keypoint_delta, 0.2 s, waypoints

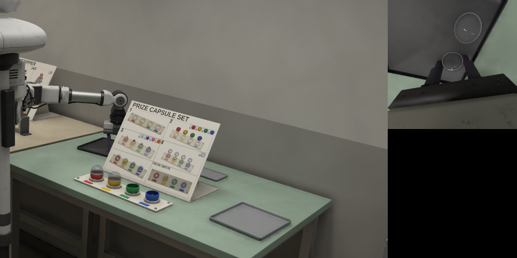R -265 732 2257, 0 100 0, 100 0 7, 49. Base. Camera 1610, 3 26 97, 100 -10 0

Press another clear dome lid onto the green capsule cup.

R500500500510500501490500499 B500500500
